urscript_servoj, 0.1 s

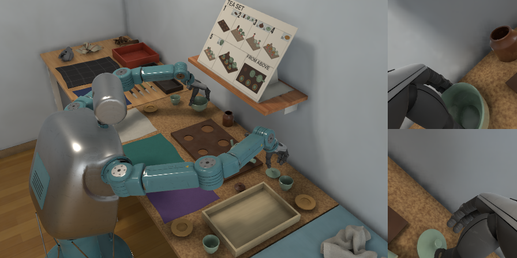R joints 126 41 -101 55 88 -58 18, 788 -365 63, 0 0 -100, 100 -2 0, 41, tips 15 19 124, 21 75 125, 4 75 125. L joints 123 28 -89 63 73 -68 37, 785 199 80, 0 1 -100, -100 3 0, 91, tips 15 9 124, 21 -99 126, 4 -94 125. Torso joints 56. Base. Camera -155 -1162 1098, 45 67 -59, 84 -55 1
servoj([2.2028, 0.7077, -1.7572, 0.9569, 1.5422, -1.0082, 0.3115]) # right
rq_move(147) # right
set_thumb([0.015, 0.019, 0.124]) # right
set_index([0.021, 0.075, 0.125]) # right
set_middle([0.004, 0.075, 0.125]) # right
servoj([2.1442, 0.4805, -1.5568, 1.0993, 1.2794, -1.1816, 0.6413]) # left
rq_move(14) # left
set_thumb([0.015, 0.009, 0.124]) # left
set_index([0.021, -0.099, 0.126]) # left
set_middle([0.004, -0.094, 0.125]) # left
set_torso([0.056])
set_base([0.000, 0.000, 0.0000])

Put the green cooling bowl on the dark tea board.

servoj([2.1957, 0.7044, -1.7580, 0.9511, 1.5431, -1.0038, 0.3093]) # right
rq_move(146) # right
set_index([0.021, 0.076, 0.125]) # right
servoj([2.1607, 0.4806, -1.5818, 1.1924, 1.2867, -1.1843, 0.6966]) # left
rq_move(53) # left
set_thumb([0.014, -0.009, 0.128]) # left
set_index([0.021, -0.092, 0.128]) # left
set_middle([0.004, -0.087, 0.125]) # left
set_torso([0.058])
set_base([0.000, 0.000, -0.0001])
